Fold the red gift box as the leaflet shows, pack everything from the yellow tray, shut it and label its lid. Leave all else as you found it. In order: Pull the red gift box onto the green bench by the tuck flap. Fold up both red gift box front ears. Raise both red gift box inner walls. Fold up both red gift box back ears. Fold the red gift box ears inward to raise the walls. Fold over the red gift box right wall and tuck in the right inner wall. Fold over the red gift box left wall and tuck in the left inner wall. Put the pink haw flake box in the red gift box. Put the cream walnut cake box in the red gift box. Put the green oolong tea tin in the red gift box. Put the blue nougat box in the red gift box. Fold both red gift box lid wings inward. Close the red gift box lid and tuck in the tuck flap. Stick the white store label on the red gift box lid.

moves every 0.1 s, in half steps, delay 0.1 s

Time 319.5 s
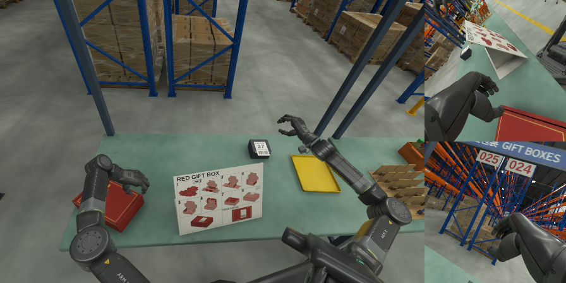C545 R594654443451561562483423562026t515527624i521567626m504567625r488568622l472570610e668657336 L433707375500600501403500475036t515479624i521428625m504428625r488427622l472425609e429655299

B502481507
B501485506
B501490504
B501494502
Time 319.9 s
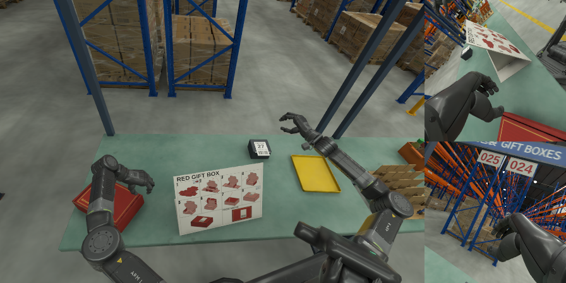C545 R598654447450561561482423562026t515527624i521567626m504567625r488568622l472570610e674657342 L437707375500600501404500473036t515479624i521428625m504428625r488427622l472425609e437655300

hold
hold
hold
hold
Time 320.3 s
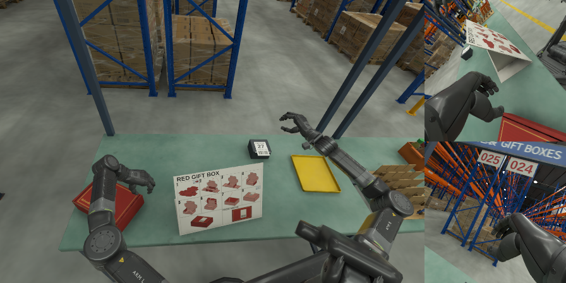C545 R598653447449561561481423561026t515527624i521567626m504567625r488568622l472570610e676657343 L438707375500600501404500473036t515479624i521428625m504428625r488427622l472425609e438655300

hold
R502538498502502502500
R504576498506504503500
R502596496507504505500e499574488
